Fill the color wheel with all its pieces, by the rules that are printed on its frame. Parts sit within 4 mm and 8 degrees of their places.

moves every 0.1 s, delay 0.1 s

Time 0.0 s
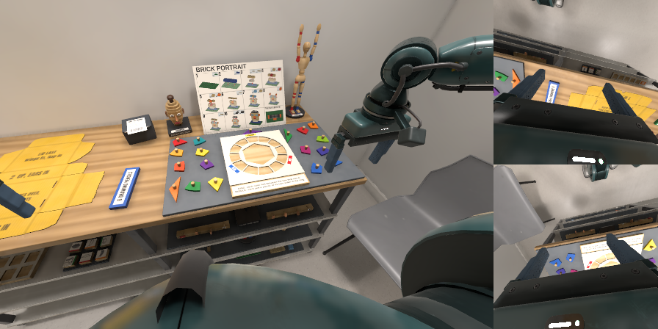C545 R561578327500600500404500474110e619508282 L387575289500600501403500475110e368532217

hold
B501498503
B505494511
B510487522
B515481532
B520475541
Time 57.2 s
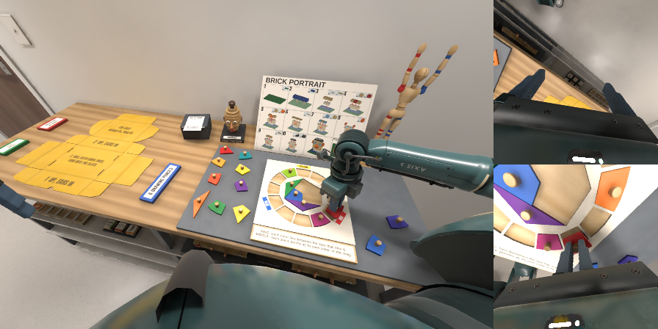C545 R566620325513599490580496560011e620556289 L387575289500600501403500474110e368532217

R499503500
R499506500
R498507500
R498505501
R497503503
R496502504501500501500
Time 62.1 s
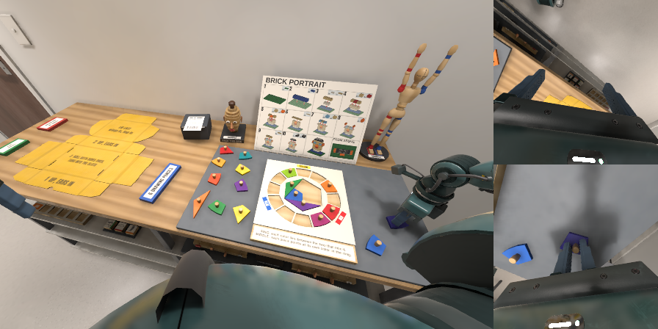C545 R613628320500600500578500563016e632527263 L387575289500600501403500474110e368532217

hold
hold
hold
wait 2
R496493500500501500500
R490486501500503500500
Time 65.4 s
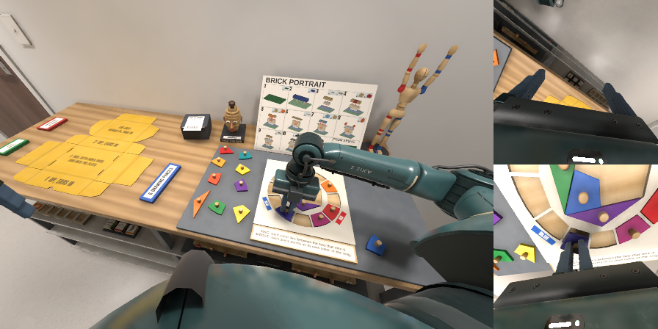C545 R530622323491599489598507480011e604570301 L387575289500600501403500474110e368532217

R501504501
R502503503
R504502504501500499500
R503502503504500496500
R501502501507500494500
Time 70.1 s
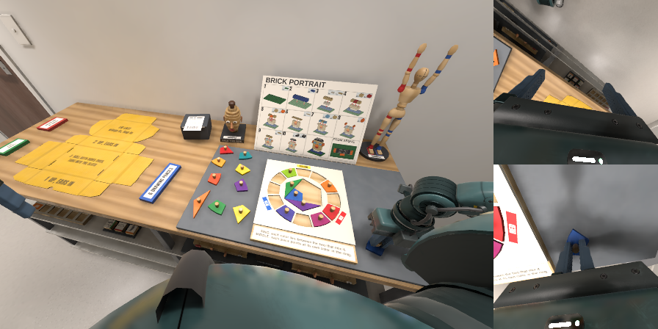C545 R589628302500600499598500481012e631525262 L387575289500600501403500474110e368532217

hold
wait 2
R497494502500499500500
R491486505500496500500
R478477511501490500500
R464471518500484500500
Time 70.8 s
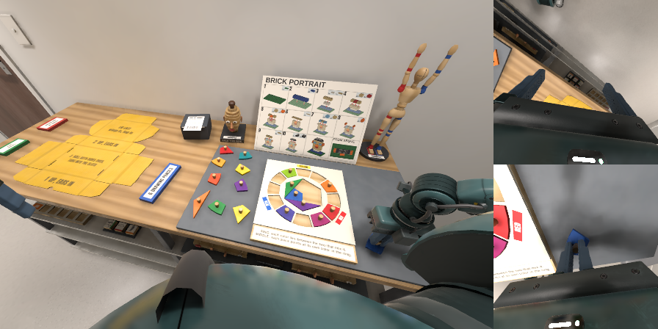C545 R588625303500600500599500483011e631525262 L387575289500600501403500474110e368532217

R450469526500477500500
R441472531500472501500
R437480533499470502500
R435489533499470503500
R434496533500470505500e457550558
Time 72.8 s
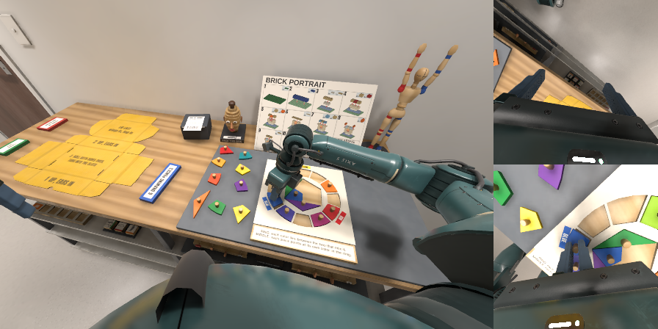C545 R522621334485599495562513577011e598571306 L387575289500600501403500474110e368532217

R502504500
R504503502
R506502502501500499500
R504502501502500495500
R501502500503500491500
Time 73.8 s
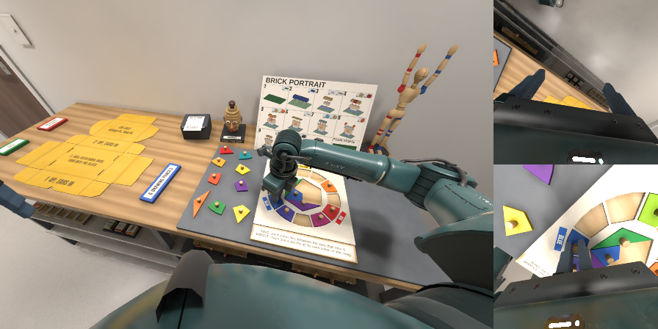C545 R523624335499600500563501577011e594572308 L387575289500600501403500474110e368532217

R500501500500500500510
R500501500500500500507
hold
hold
R500498500500500500510
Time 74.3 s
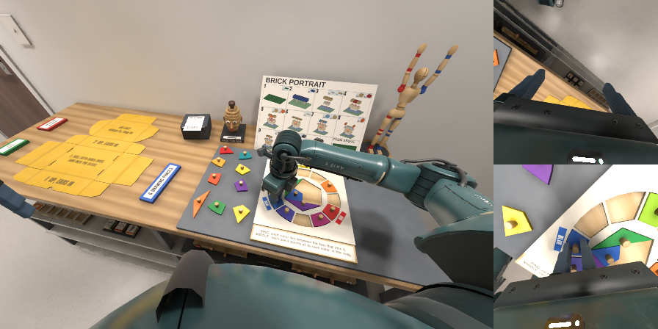C545 R523624335499600500563501577018e594572308 L387575289500600501403500474110e368532217

R503492499500499500500
R507483498
R518470494500497500500
R529459490500495500500
R540451487500493499500
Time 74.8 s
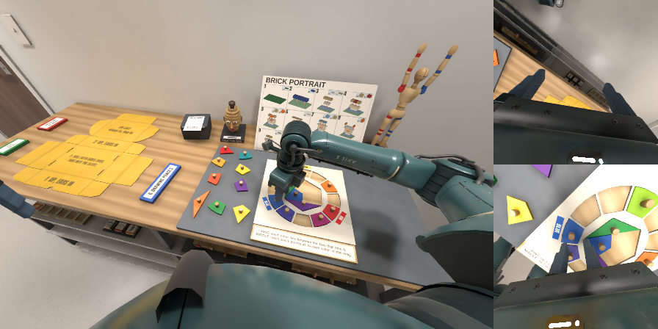C545 R527617333499600500562501579028e598569307 L387575289500600501403500475110e368532217

R546448485500491499500
R544449485499492499500
R536454487499493499500
R523465492
R512477496499498500500
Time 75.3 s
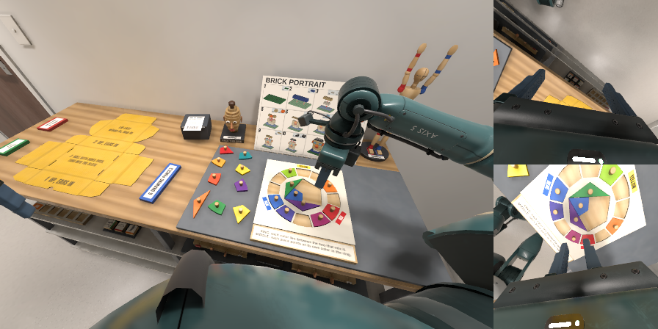C545 R549590326500600501550500587028e615553297 L387575289500600501403500474110e368532217

R505489499
R502496500
hold
hold
hold
B500500495
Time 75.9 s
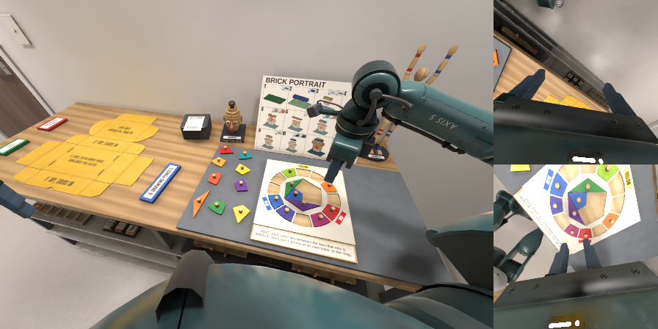C545 R552585326500600500549500587028e617550296 L387575289500600501403500474110e368532217

B500500485
B500500474
B500500464
B500500454
B500500445
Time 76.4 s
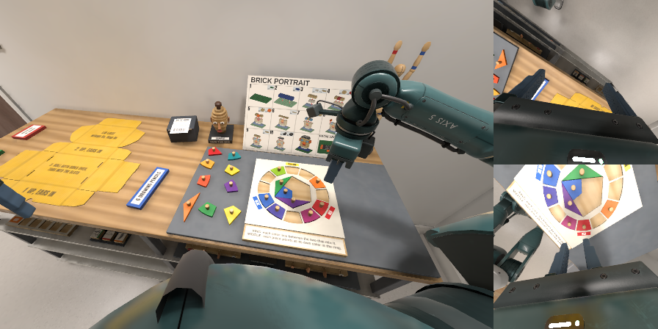C545 R552585326500600500549500587028e616551298 L387575289500600501403500475110e368532215

B501500437
B501500431
B501500426
B500500422
B500500419
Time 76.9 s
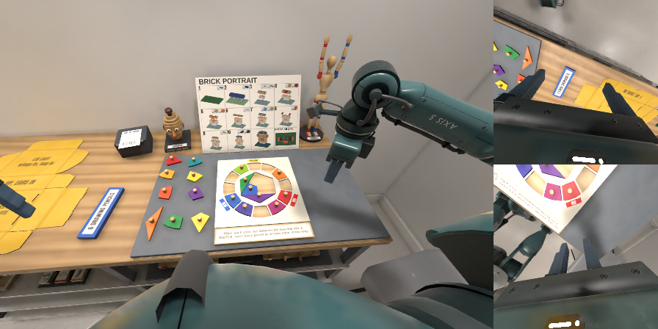C545 R552585326500600500549500587028e615550299 L387575289500600501403500475110e368532213

B500500418
B500500419
B501500421
B501499424
B501499429
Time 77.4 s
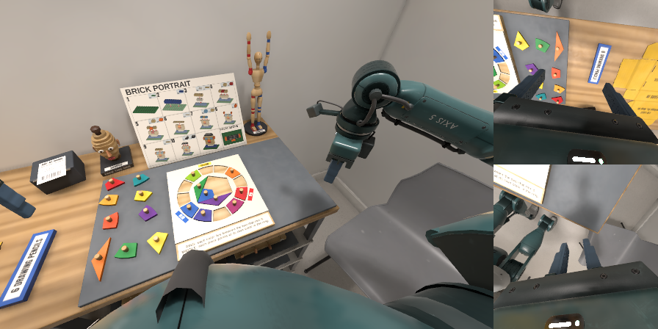C545 R551585326500600500549500587028e615550299 L387575289500600501403500474110e368532213

B500500435
B500500443
B500500451
B500500460
B500500470
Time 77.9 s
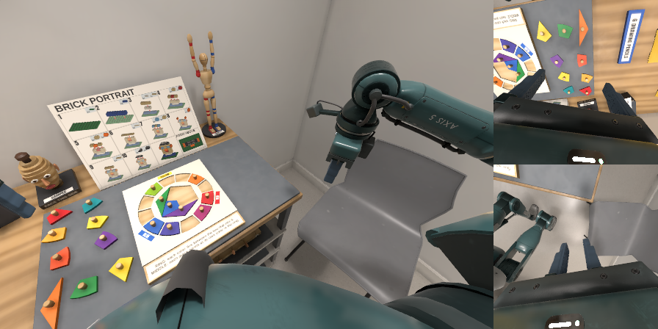C545 R551585326500600500549500587028e616550297 L387575289500600501403500474110e368532215

B500500481
B500500492
hold
hold
L499503499500499500460 B500500500
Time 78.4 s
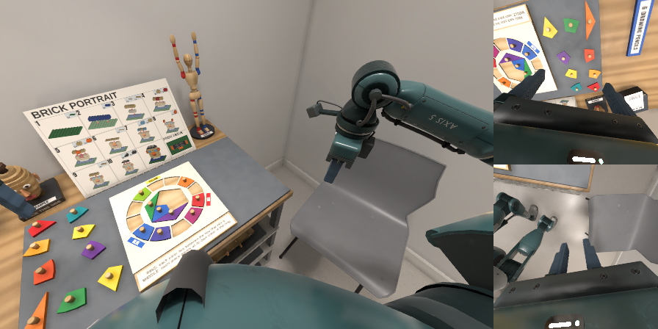C545 R551585326500600500549500587028e617551296 L387575289500600501403500474110e368532217

L497508498500496500460
L492520495500490500460
L487533492500484500460
L483545489500479500460
L480553488500476500460
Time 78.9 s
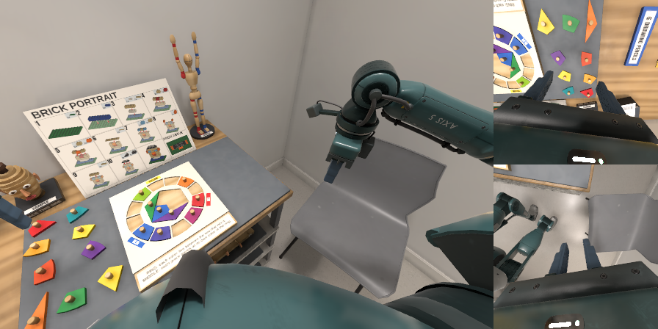C545 R551585326500600500549500587028e617551296 L383586287500600501409500458078e368535213

L481557489500477500460
L484556490500481500464
L490548493499487500500
L495539496500493500500
L498525499
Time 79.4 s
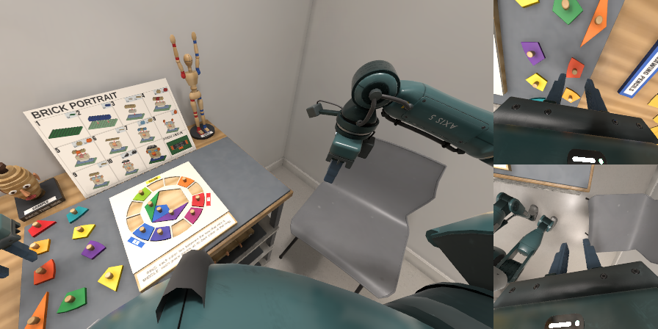C545 R551585326500600500549500587028e617551296 L375614282501600500428500430033e368539209

L499513500500500501500
hold
L500501500500500500500
hold
hold
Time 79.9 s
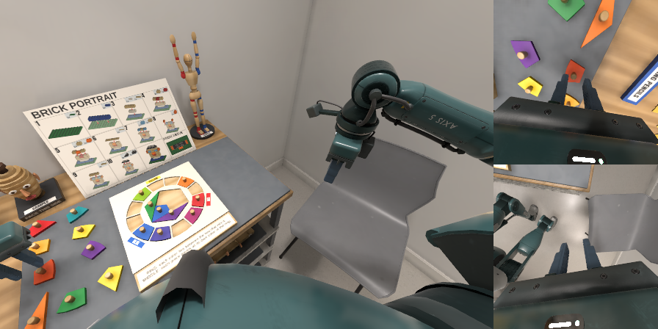C545 R551585326500600500549500587028e617551296 L375619282500600500429500430028e368540211

L501505501
L502511502
L502514502
L502514502500500500489
L501511501
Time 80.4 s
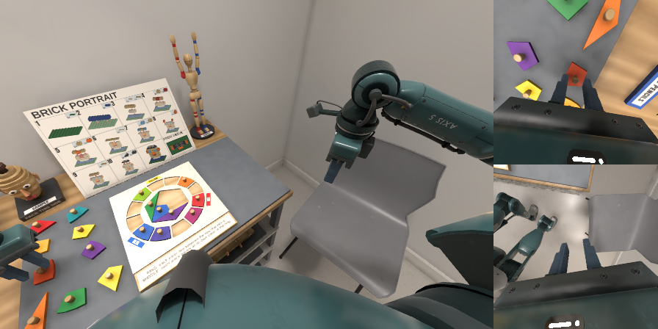C545 R551585326500600500549500587028e617551296 L376623282500600500429500430028e368540212

L500507500
L500503500
L500501500
hold
L500500500500500500483
hold
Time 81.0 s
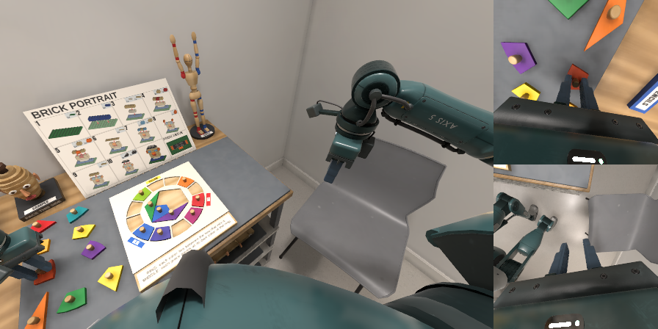C545 R551585326500600500549500587028e617551296 L376626282500600500429500430017e368541214

hold
hold
hold
hold
L503493503
L508486506
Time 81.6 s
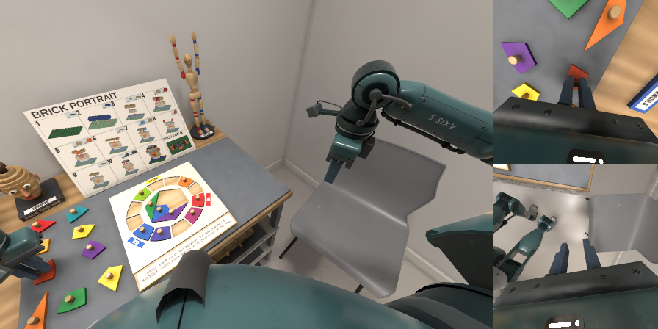C545 R551585326500600500549500587028e617551296 L376626282500600500429500430011e368541214

L519478515e499493512
Re502497499 L531473524e499491524
L543474533e501490538
L550480539e504491549
L554488542e509491557
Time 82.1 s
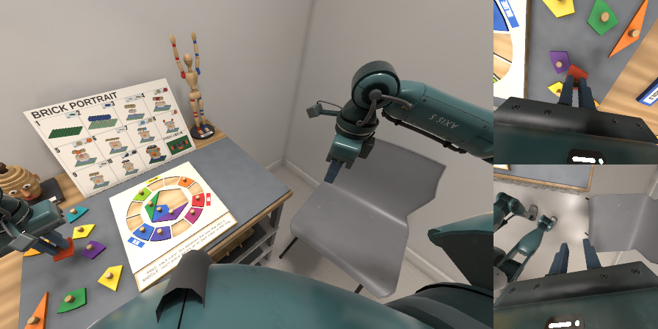C545 R552585326500600500549500587028e617550295 L391614294500600500429500430011e368538223

L556496543501500499500
L556499543502500498500
L556500543502500497500
L556500543502500497500
L556500544503500496500e533502551
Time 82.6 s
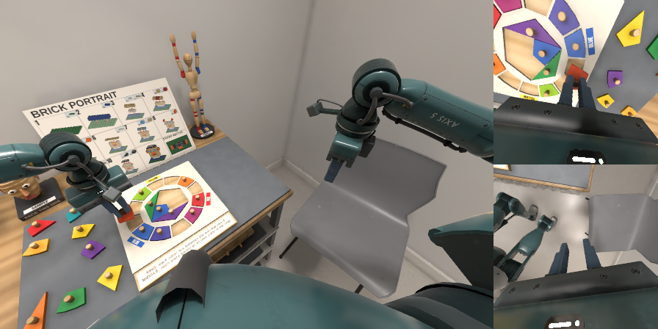C545 R551585326500600500549500587028e617550296 L420611318503600501429503430011e376535255

Re500501499 L557500544503500496500e537502546
L556501543504500496500e539506543
L552503540503500497500e539509537
L545504536503500497500e537508530
L533507526503500497500
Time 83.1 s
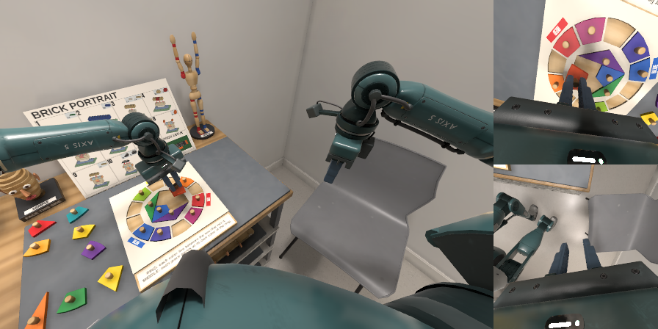C545 R551585326500600500549500587028e617551296 L449613340509599506430510430011e395538279

L521511517503500497500
L509512508
L502511503
L499508501
L499505500
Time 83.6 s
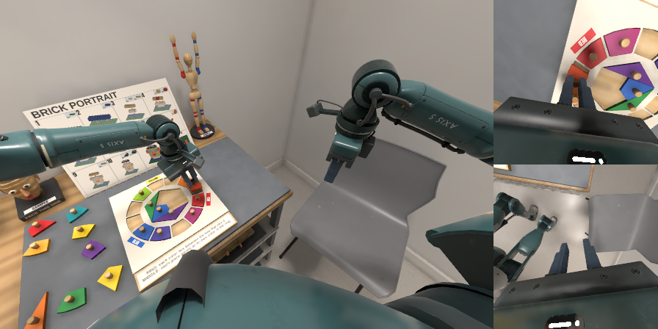C545 R551585326500600500549500587028e617551296 L457618346512599509430515430011e404542286

hold
hold
hold
L502501500501500499500
L504503501
L503505500501501500500
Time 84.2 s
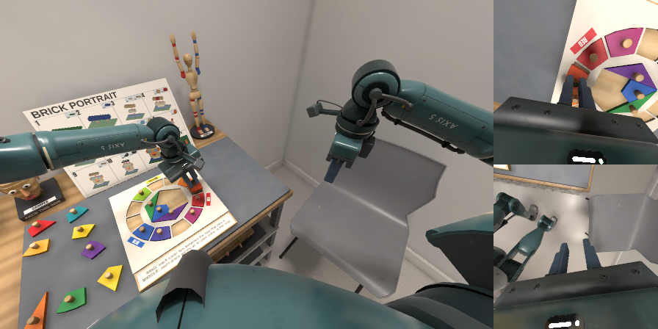C545 R551585326500600500549500587028e617551296 L457619346513599510430516430011e404543286

L501506500
L500505499
L499504499
L497503497
L495502496499500501500
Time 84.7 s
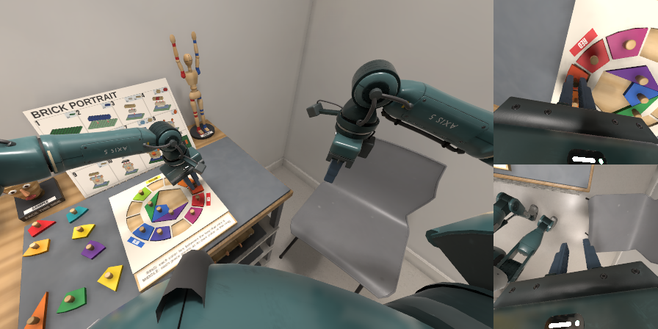C545 R551585326500600500549500587028e617551296 L458621346513599510429516431011e405544286

L496502498497499504500
L499502500494499507500
L499503500493500509500
L500503501494500508500
hold
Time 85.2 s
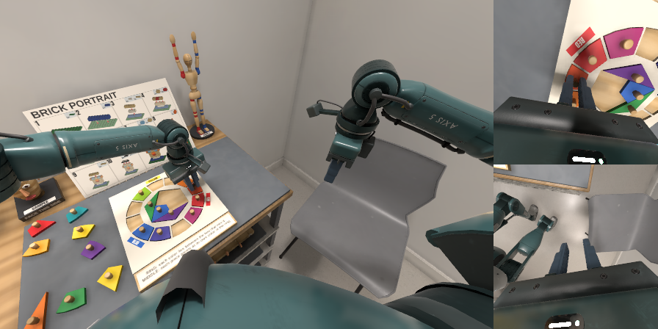C545 R551585326500600500549500587028e617551296 L457622346503600502429504430011e409544288

hold
hold
L499501500500500500510
L499501500499500501507
L500501500
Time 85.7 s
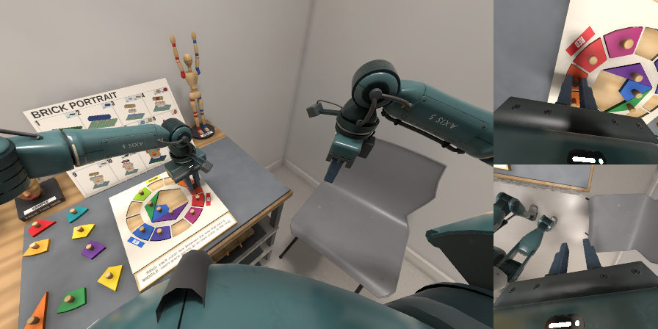C545 R551585326500600500549500587028e617551296 L457623346501600500429501430019e412544290

L501500500500500500500
L500497500501500500510
L500492500
L500488500
L500487500
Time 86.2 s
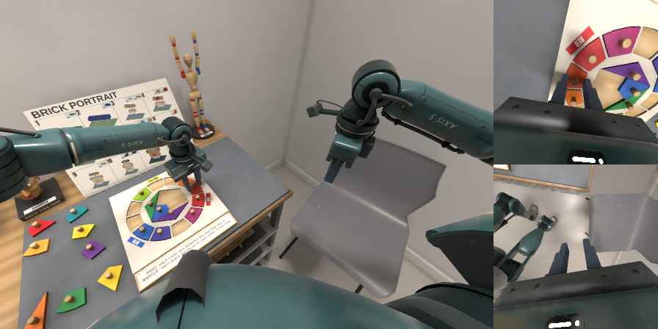C545 R551585326500600500549500587028e617551296 L457621346500600501429501430028e412543290

L494490498
L484495496
L469498493
L453500489
L440500486
